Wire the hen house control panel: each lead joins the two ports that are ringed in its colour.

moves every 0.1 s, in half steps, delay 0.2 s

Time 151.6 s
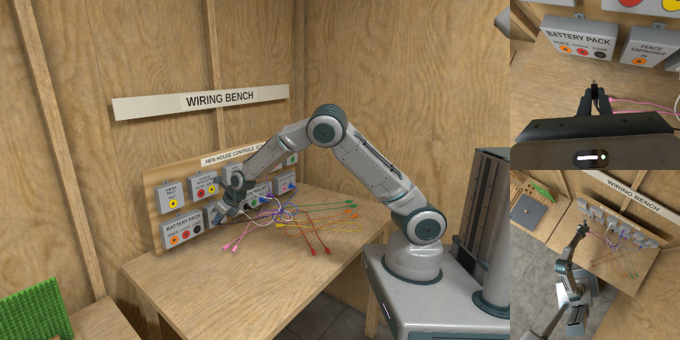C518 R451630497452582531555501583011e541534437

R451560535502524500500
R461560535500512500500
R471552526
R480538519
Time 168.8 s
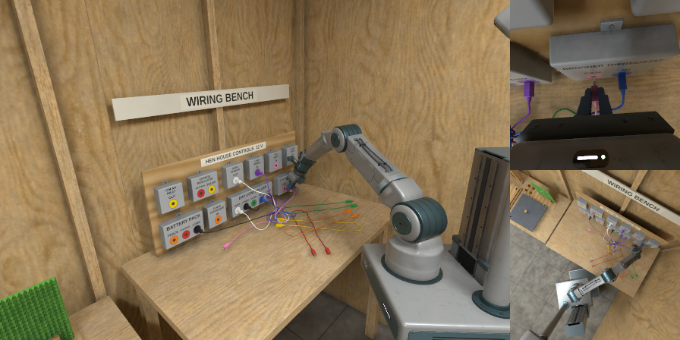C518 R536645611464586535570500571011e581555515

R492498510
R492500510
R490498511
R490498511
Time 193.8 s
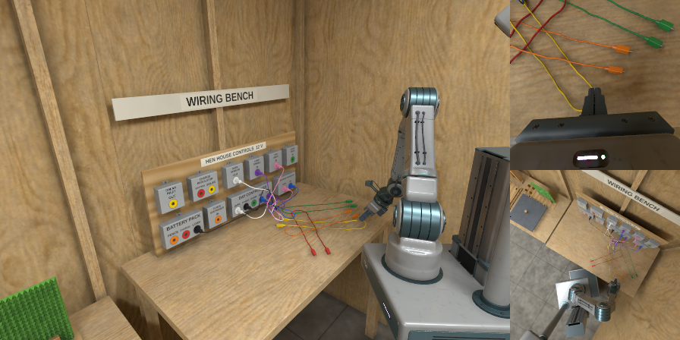C518 R612653539459582540570500572000e632521486

hold
hold
hold
hold
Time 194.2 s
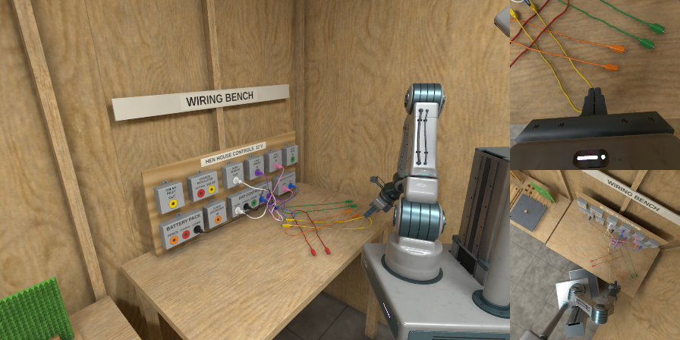C518 R614650538458582539568500573000e632520484

hold
R512484497500500498500
R523466492500498498500
R536446489497496497500
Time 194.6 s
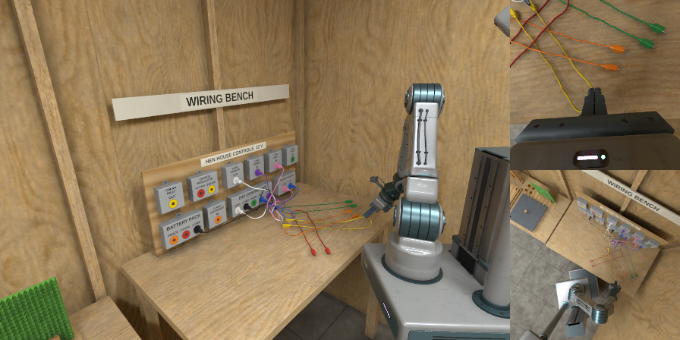C518 R614650538458582539568500573000e631519483

R540436486495494497500
R537426484495492495500
R531420482497492495500
R518414483497494497500
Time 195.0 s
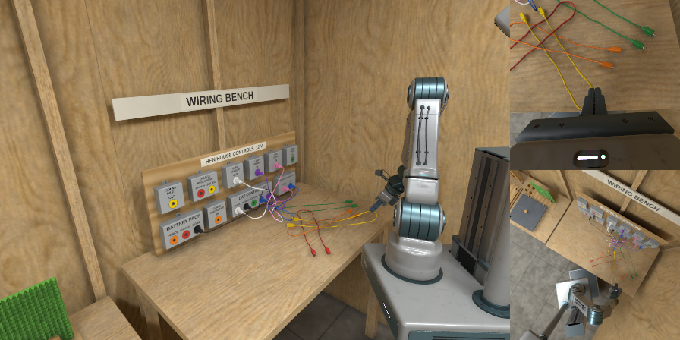C518 R621641536459583537566500575000e629514476

R506410484497496497500
R488410486497496497500
R478410487497496497500
R468412487498496499500
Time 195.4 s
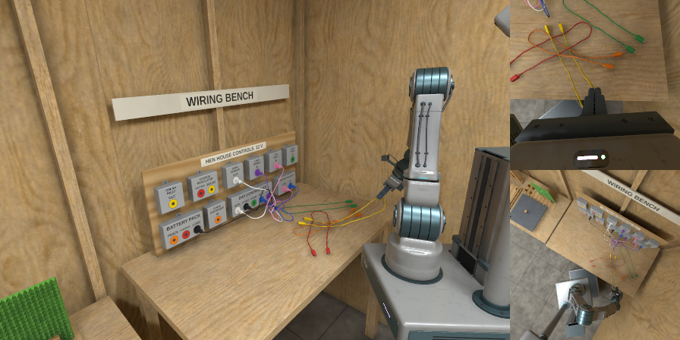C518 R625624533459585533563500578000e622508461

R464412487
R462412487498498499500
R460412487498496499500
R457414486
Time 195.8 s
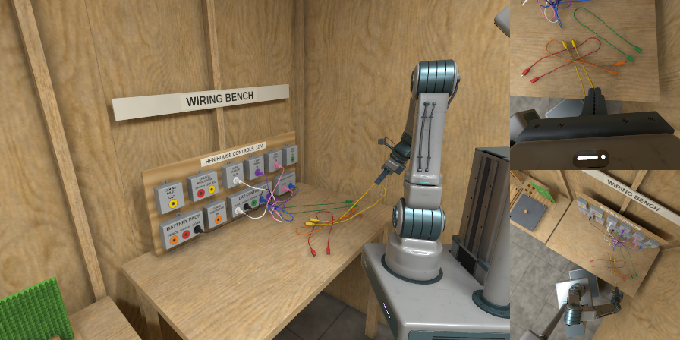C518 R618604530460586531561500579000e613504442

R451416486500496498500
R447418485e475502442
R442420484498498499500e475504449
R440422484498498499500
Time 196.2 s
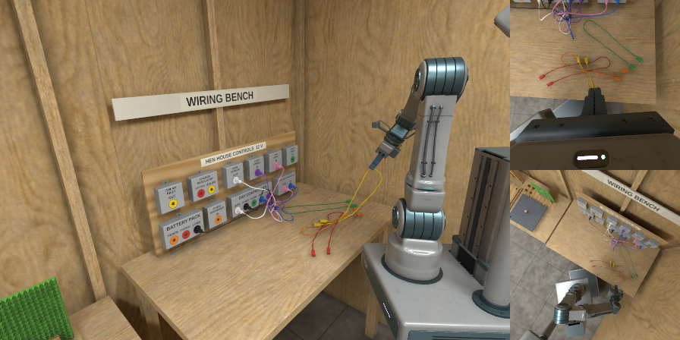C518 R609587527461588529559499581000e609503429

R435422481498496499500
R431426478
R427428479498496499500
R422430478
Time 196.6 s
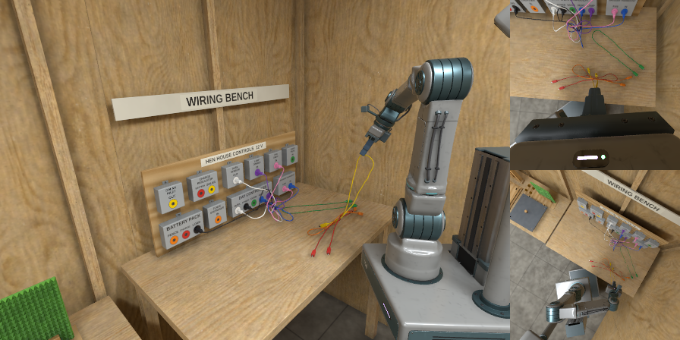C518 R597571523462588527558500581000e605505420

R420432479500498498500e488504476
R420434477500498498500e487504481
R420434479500496498500e491504490
R425436480e497502497
